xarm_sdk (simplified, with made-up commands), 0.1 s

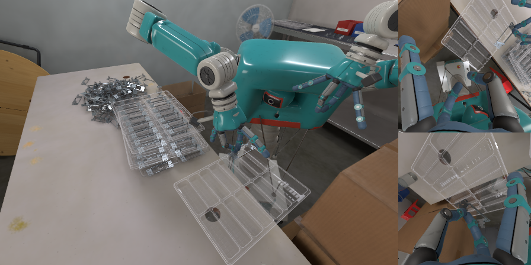R 457 -200 174, 15 34 -93, -80 60 9, 0, tips 0 -4 122, 89 0 114, 0 6 123, -93 0 110. L 363 16 272, 11 -25 -96, 62 -74 26, 17, tips 0 16 123, 96 0 109, 0 -15 123, -95 0 110. Camera 832 -255 526, -77 -10 -63, -15 99 3
right.set_servo_cartesian([457.0, -199.7, 173.7, 174.7, 21.1, -128.9])
right.set_gripper_position(0)
right.move_thumb(0.0, -4.3, 121.8)
right.move_index(89.4, 0.0, 113.8)
right.move_middle(0.0, 5.7, 122.6)
right.move_ring(-93.1, 0.0, 110.4)
left.set_servo_cartesian([363.2, 15.8, 271.8, 164.7, 4.0, 38.5])
left.set_gripper_position(115)
left.move_thumb(0.0, 15.6, 123.2)
left.move_index(95.8, 0.0, 109.0)
left.move_middle(0.0, -14.8, 122.8)
left.move_ring(-95.0, 0.0, 109.7)

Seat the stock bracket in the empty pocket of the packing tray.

right.set_servo_cartesian([434.2, -245.7, 177.9, 172.5, 16.7, -131.5])
right.move_thumb(0.0, 3.9, 116.5)
right.move_index(89.5, 0.0, 113.7)
right.move_middle(0.0, -10.3, 112.0)
right.move_ring(-93.2, 0.0, 110.3)
left.set_servo_cartesian([360.5, 21.1, 279.5, 165.0, 4.0, 38.5])
left.move_thumb(0.0, 15.9, 123.0)
left.move_index(95.5, 0.0, 109.3)
left.move_middle(0.0, -15.5, 123.0)
left.move_ring(-96.3, 0.0, 108.5)
